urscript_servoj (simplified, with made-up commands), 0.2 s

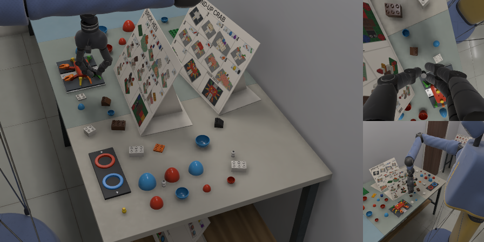R joints 88 35 -109 128 -73 -14 52, 537 -109 924, 0 3 -100, -63 77 2, 7, tips 0 -16 176, 15 12 177, -15 16 178. Torso joints 821. Base. Camera -355 -1361 1999, 55 51 -66, 68 -73 1
servoj([1.5419, 0.6045, -1.9045, 2.2266, -1.2775, -0.2375, 0.9020])
rq_move(243)
set_thumb([0.000, -0.016, 0.176])
set_index([0.015, 0.012, 0.177])
set_middle([-0.015, 0.016, 0.178])
set_torso([0.821])
set_base([0.000, 0.000, 0.0000])

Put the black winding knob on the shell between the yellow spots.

servoj([1.5278, 0.4890, -1.8862, 2.1372, -1.2830, -0.2206, 0.9245])
rq_move(247)
set_thumb([0.000, -0.015, 0.176])
set_middle([-0.015, 0.014, 0.177])
set_torso([0.820])
set_base([0.000, 0.000, -0.0003])
